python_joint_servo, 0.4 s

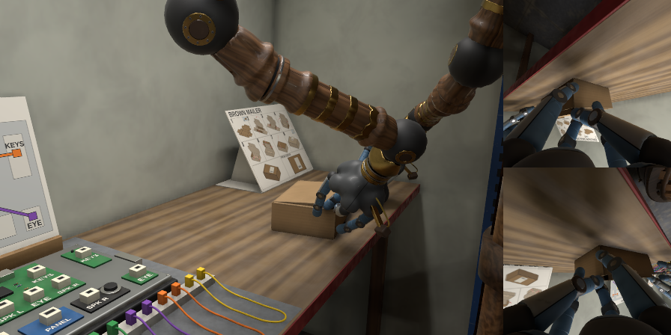R joints -2 19 50 60 25 -93 -156, 612 -324 63, 23 66 -71, -41 73 55, 0, tips 0 30 158, 32 6 189, -15 49 191, -24 4 188. L joints 23 40 -138 96 -13 -82 63, 423 -46 69, 67 -6 -74, -37 84 -41, 0, tips 0 -29 158, 32 -5 189, -22 -37 188, -32 -3 189. Torso joints 619. Base. Camera -272 620 401, 82 -53 -22, -54 -84 1
right.servo_j([-0.037, 0.336, 0.867, 1.040, 0.441, -1.616, -2.730])
right.gripper.move(0.000)
right.move_thumb(0.000, 0.030, 0.158)
right.move_index(0.032, 0.006, 0.189)
right.move_middle(-0.015, 0.049, 0.191)
right.move_ring(-0.024, 0.004, 0.188)
left.servo_j([0.407, 0.706, -2.401, 1.668, -0.226, -1.426, 1.103])
left.gripper.move(0.000)
left.move_thumb(0.000, -0.029, 0.158)
left.move_index(0.032, -0.005, 0.189)
left.move_middle(-0.022, -0.037, 0.188)
left.move_ring(-0.032, -0.003, 0.189)
torso.move(0.619)
base.move(0.000, 0.000, 0.000)

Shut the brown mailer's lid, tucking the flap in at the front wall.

right.servo_j([0.030, 0.366, 0.865, 0.942, 0.434, -1.570, -2.823])
right.move_thumb(0.000, 0.030, 0.159)
right.move_middle(0.002, 0.027, 0.189)
right.move_ring(-0.032, 0.004, 0.189)
left.servo_j([0.379, 0.674, -2.407, 1.608, -0.242, -1.458, 1.095])
left.move_middle(0.011, -0.033, 0.190)
torso.move(0.616)
